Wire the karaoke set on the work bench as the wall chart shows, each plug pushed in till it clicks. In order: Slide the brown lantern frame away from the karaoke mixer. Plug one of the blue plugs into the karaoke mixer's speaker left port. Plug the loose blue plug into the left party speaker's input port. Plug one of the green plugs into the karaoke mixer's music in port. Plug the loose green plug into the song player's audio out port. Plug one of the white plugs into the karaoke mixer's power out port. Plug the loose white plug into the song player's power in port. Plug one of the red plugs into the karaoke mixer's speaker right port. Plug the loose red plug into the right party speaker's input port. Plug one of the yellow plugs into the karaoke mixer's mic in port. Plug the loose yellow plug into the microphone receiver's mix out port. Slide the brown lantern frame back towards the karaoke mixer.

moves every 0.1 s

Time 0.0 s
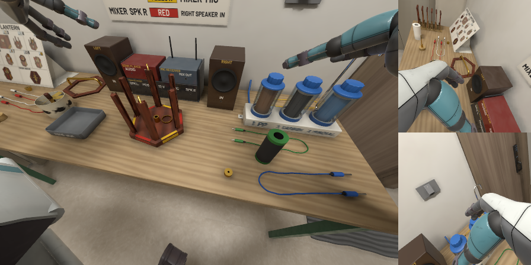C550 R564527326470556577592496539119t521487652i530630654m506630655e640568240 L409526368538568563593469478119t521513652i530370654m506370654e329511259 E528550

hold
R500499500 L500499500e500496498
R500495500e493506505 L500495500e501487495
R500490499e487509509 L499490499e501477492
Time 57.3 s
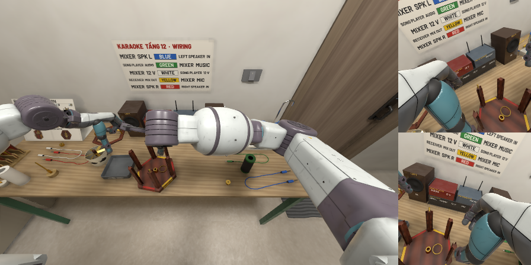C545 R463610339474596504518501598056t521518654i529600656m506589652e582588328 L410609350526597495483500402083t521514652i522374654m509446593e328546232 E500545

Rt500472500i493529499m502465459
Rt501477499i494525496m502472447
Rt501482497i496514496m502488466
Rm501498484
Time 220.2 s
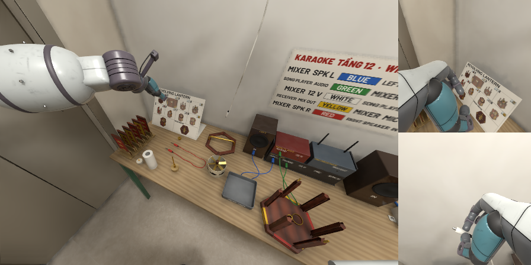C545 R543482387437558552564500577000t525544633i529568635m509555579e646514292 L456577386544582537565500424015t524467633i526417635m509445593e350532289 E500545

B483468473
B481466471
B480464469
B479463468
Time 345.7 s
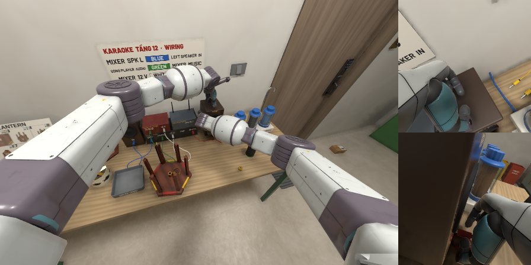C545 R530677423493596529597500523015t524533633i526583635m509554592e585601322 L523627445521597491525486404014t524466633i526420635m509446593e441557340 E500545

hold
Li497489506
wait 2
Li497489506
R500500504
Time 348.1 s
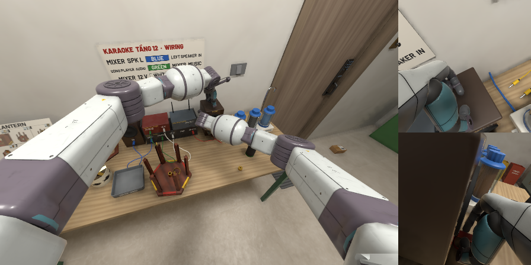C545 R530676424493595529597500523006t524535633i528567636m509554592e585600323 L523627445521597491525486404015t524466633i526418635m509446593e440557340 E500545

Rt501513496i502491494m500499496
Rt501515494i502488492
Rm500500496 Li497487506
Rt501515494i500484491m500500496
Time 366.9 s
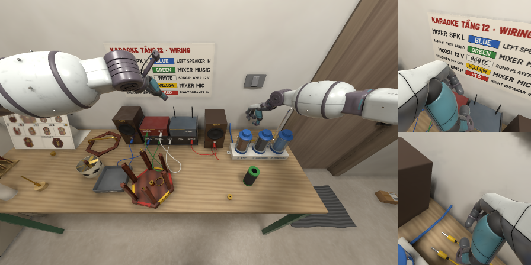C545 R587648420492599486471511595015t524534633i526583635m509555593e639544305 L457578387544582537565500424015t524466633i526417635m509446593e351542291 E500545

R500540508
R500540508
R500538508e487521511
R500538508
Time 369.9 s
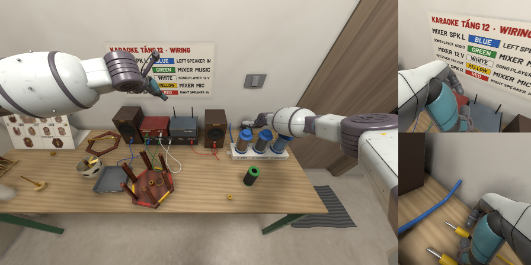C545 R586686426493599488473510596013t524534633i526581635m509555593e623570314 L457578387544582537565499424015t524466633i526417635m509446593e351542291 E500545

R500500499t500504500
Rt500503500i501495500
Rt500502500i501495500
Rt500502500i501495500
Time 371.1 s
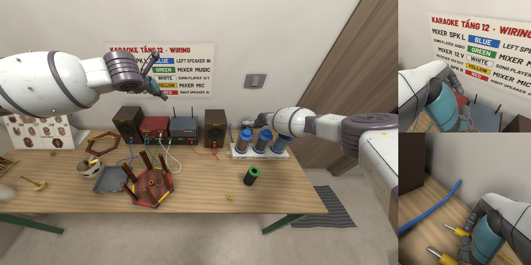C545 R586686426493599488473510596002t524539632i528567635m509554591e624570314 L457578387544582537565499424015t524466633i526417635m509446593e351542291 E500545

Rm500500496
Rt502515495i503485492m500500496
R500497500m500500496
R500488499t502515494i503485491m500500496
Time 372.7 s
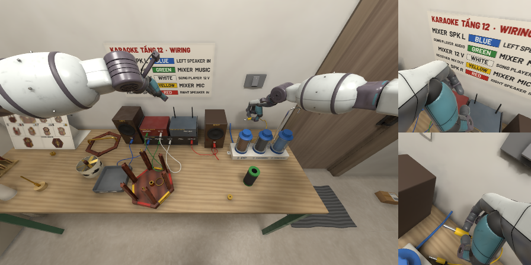C545 R583633416491599489475508597001t524540633i528567636m509556579e643536300 L457578387544582537565499424015t524466633i526417635m509446593e351542291 E500545

R491442492501504505500e512478482
R490445491501504506500e512481483
R489442493501504507500e511481483
R489442493501505507500e510483483
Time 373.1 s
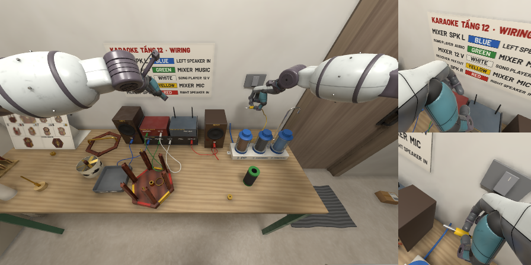C545 R579610413483598493480504598001t524540633i528567636m509556579e648527293 L457578387544582537565499424015t524466633i526417635m509446593e351542291 E500545

R490442494501505507500e509485484
R492440496501504508500e507485485
R494444496500504508500e506487487
R495442497500504508500e505487488
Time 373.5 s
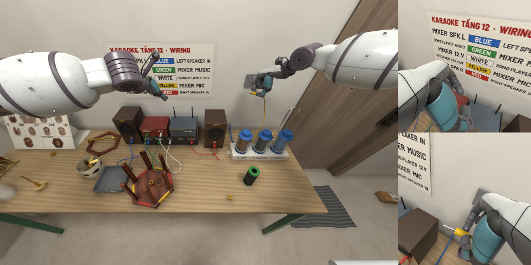C545 R575587411472596496487500599001t524540633i528567636m509556579e651521287 L457578387544582537565499424015t524466633i526417635m509446593e351542291 E500545

R496442498500504508500e504488490
R498442499500504509500e503489491
R499441500499504509500e502489492
R499442500499503509500t503514494i503484489e500488495
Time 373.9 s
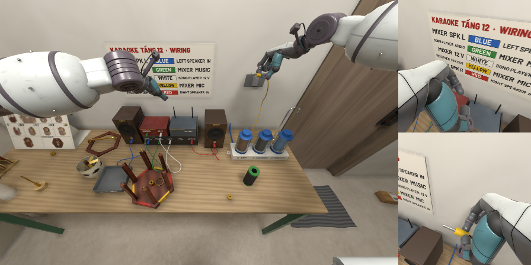C545 R574563410461592498493499600001t524540633i528567636m509556579e652517283 L457578387544582537565499424015t524466633i526417635m509446593e351542291 E500545

R499443500499503509500e499488496
R499442500499503509500e499488496
R499441500500504509500e498487497
R499444500500504509500e498488497
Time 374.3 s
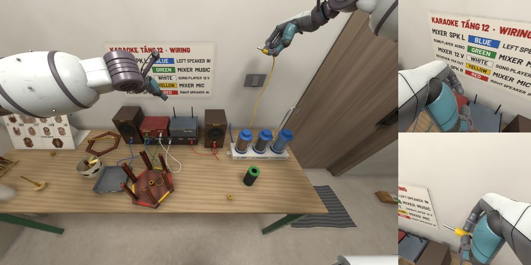C545 R573539410449586499498500600001t524540633i527567636m509556579e652512282 L457578387544582537565499424015t524466633i526417635m509446593e351542291 E500545

R499442499500504509500e497486497
R500441498500504509500e497487497
R500442497500505509500e497487497
R501443497500506509500e497487497
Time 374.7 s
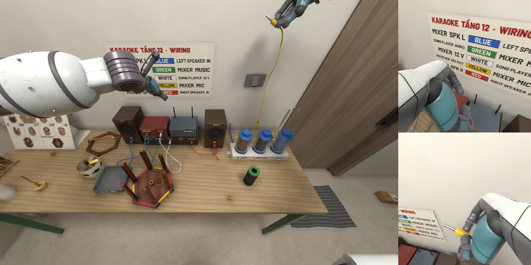C545 R572516410439579502504500600001t524540633i527567636m509556579e651506281 L457578387544582537565499424015t524466633i526417635m509446593e351542291 E500545

R501443497501506509500e497486496
R501443496501506509500e497485494
R498443494501507509500e497485493
R491446489502510509500e498482490
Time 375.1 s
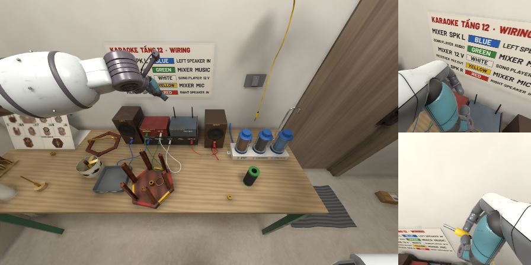C545 R572492408430571509513500599001t524540633i527567636m509556579e649500279 L457578387544582537565499424015t524466633i526417635m509446593e351542291 E500545

R483454484502514509500e501481483
R474468478502517507500
R467480473502519505500
R462490471502520504500
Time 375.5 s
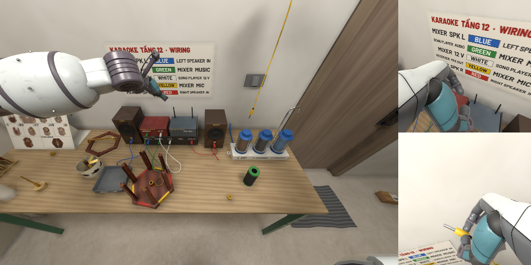C545 R563477401427563527534499594001t524540633i527567636m509556579e650493271 L457578387544582537565499424015t524466633i526417635m509446593e350542291 E500545

R461498471501520503500e498484487
R462501473501519502500e493484496
R465500476501517502500e491487503
R472500481501514502500e491491507
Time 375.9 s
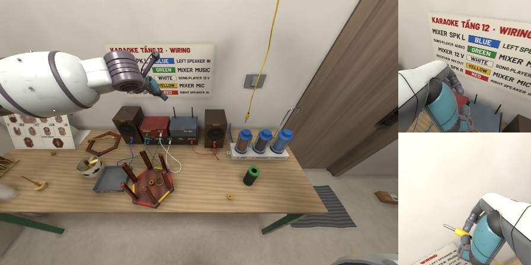C545 R548476390434558547557499582001t524540633i527567636m509556579e648486268 L457578387544582537565499424015t524466633i526417635m509446593e351542291 E500545

R481501487500510501500e492493507
R490500494
R497499498500502500500
hold
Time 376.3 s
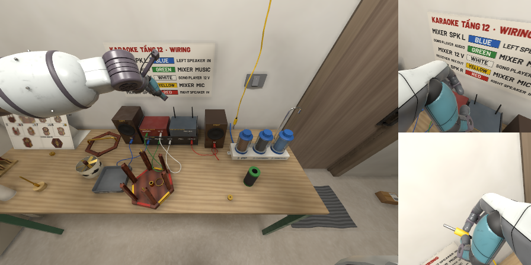C545 R543475386438557553565499576001t524540633i527567636m509556579e646484269 L457577386544582537565499424015t524466633i526417635m509446593e351542290 E500545

R501501500499500500500
hold
hold
hold
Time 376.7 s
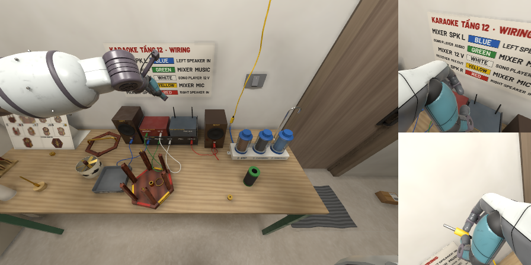C545 R543476386438558553565500576001t524540633i527567636m509556579e645484269 L457577386544582537565499424015t524466633i526417635m509446593e350542290 E500545

hold
hold
hold
hold
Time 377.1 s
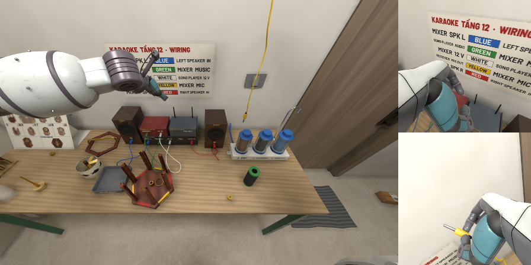C545 R543476386438558553565500576001t524540633i527567636m509556579e645484269 L457577386544582537565499424015t524466633i526417635m509446593e351542290 E500545

hold
hold
hold
hold
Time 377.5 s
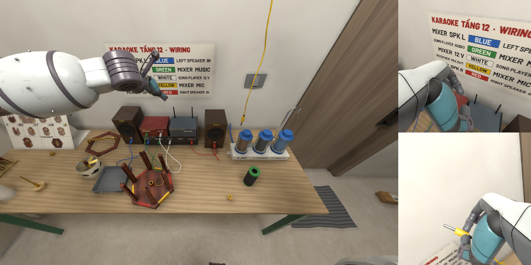C545 R543476386438558553565500576001t524540633i527567636m509556579e645484269 L457577386544582537565499424015t524466633i526417635m509446593e351542290 E500545

hold
hold
B499502499
B497506497
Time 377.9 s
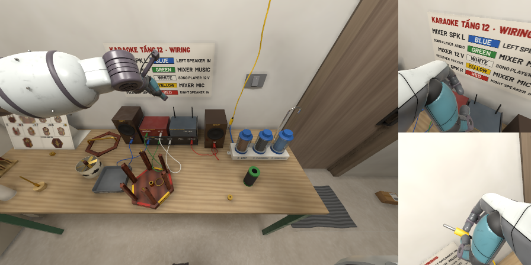C545 R543476386438558553565500576001t524540633i527567636m509556579e645484269 L457577386544582537565499424015t524466633i526417635m509446593e350542290 E500545

B495511493
B494517490
B492522487
B490526485
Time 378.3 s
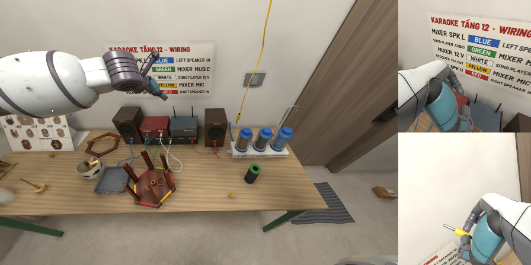C545 R543476386438558553565500576001t524540633i527567636m509556579e645484269 L457577386544582537565499424015t524466633i526417635m509446593e350542290 E500545

B488529483
B487533481
B486536479
B486538477
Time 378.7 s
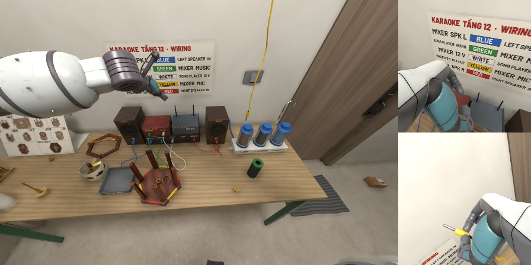C545 R543476386438558553565500576001t524540633i527567636m509556579e645484269 L457577386544582537565499424015t524466633i526417635m509446593e350542290 E500545

Rt502514495i504484488 B485539476
B485540476
B484541476
B485541477
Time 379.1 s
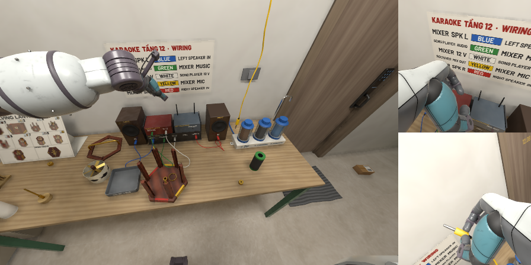C545 R543476386438558553565500576001t524540633i527567636m509556579e645484270 L457577386544582537565499424015t524466633i526417635m509446593e351542290 E500545

B485539477
B486537478
B487534479
B488531482
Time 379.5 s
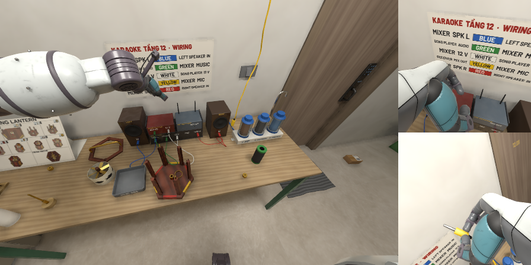C545 R543476386438558553565500576001t524540633i527567636m509556579e646484270 L457577386544582537565499424015t524466633i526417635m509446593e351542291 E500545

R502501501 B489527484
B491523486
B493519489
B495514492
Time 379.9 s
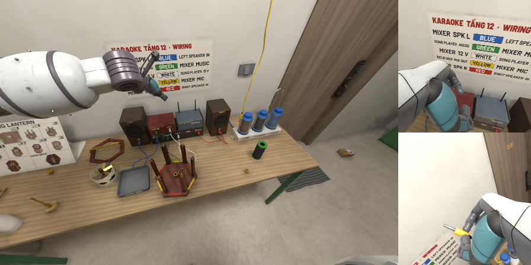C545 R543476386438558553565500576001t524540633i527567636m509556579e646484270 L457577386544582537565499424015t524466633i526417635m509446593e351542291 E500545

B496508495
hold
hold
hold
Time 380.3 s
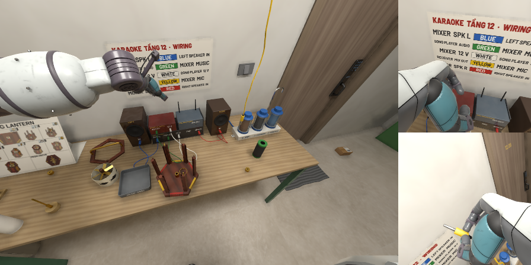C545 R543476386438558553565500576001t524540633i527567636m509556579e646484270 L457577386544582537565499424015t524466633i526417635m509446593e351542290 E500545

hold
hold
hold
hold
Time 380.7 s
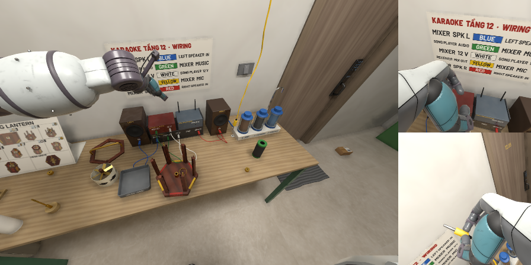C545 R543476386438558553565500576001t524540633i527567636m509556579e645484269 L457577386544582537565499424015t524466633i526417635m509446593e351542290 E500545

hold
hold
hold
hold
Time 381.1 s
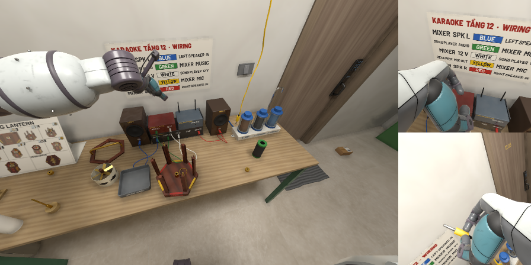C545 R543476386438558553565500576001t524540633i527567636m509556579e645484269 L457577386544582537565499424015t524466633i526417635m509446593e350542290 E500545

hold
hold
hold
hold
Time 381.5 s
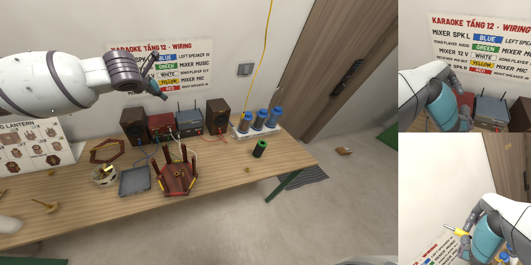C545 R543476386438558553565500576001t524540633i527567636m509556579e645484269 L457577386544582537565499424015t524466633i526417635m509446593e351542290 E500545

hold
hold
hold
hold
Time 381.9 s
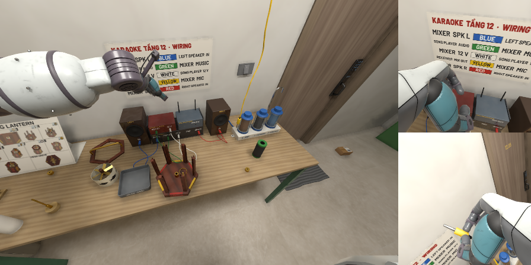C545 R543476386438558553565500576001t524540633i527567636m509556579e645484269 L457577386544582537565499424015t524466633i526417635m509446593e350542290 E500545

hold
hold
hold
hold
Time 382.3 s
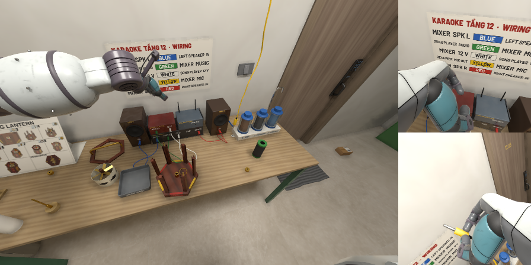C545 R543476386438558553565500576001t524540633i527567636m509556579e645484269 L457577386544582537565499424015t524466633i526417635m509446593e351542290 E500545

hold
hold
hold
hold
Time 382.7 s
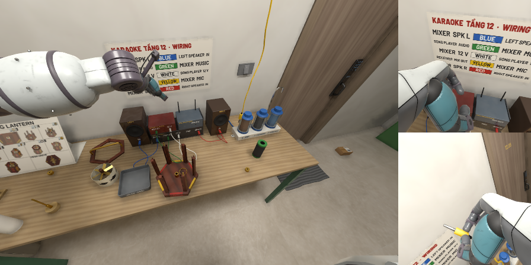C545 R543476386438558553565500576001t524540633i527567636m509556579e645484269 L457577386544582537565499424015t524466633i526417635m509446593e351542290 E500545

hold
hold
hold
hold
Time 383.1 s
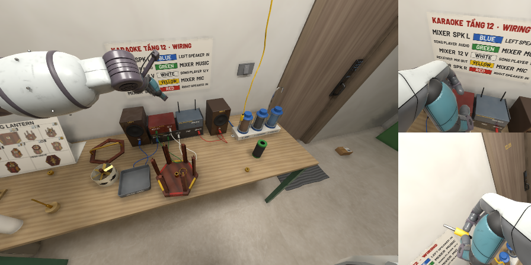C545 R543476386438558553565500576001t524540633i527567636m509556579e645484269 L457577386544582537565499424015t524466633i526417635m509446593e351542290 E500545

hold
hold
hold
hold
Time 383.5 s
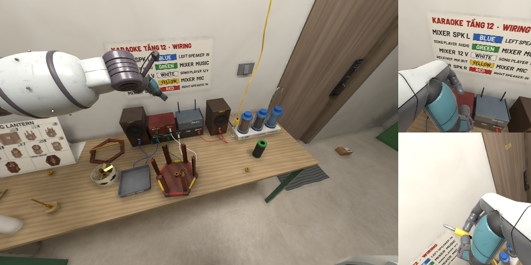C545 R543476386438558553565500576001t524540633i527567636m509556579e645484269 L457577386544582537565499424015t524466633i526417635m509446593e351542290 E500545

hold
Rt502513496i504483488
hold
hold
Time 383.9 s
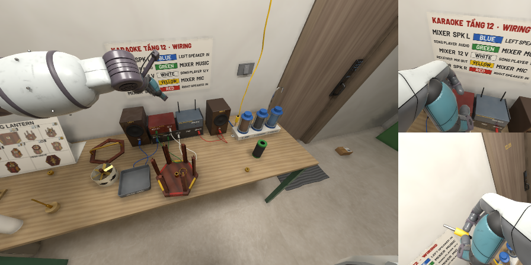C545 R543476386438558553565500576001t524540633i527567636m509556579e645484269 L457577386544582537565499424015t524466633i526417635m509446593e351542290 E500545

hold
hold
hold
hold
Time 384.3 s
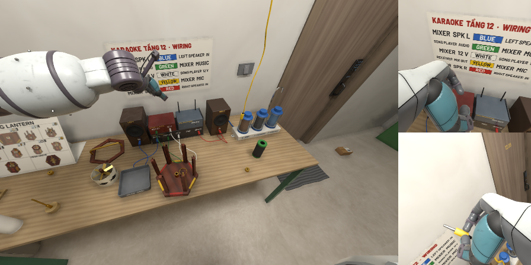C545 R543476386438558553565500576001t524540633i527567636m509556579e645484269 L457577386544582537565499424015t524466633i526417635m509446593e351542290 E500545

hold
hold
hold
hold
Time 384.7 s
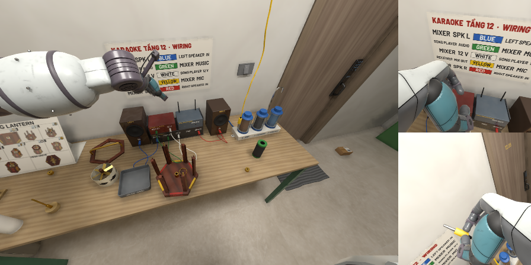C545 R543476386438558553565500576001t524540633i527567636m509556579e645484269 L457577386544582537565499424015t524466633i526417635m509446593e351542290 E500545

hold
hold
hold
hold
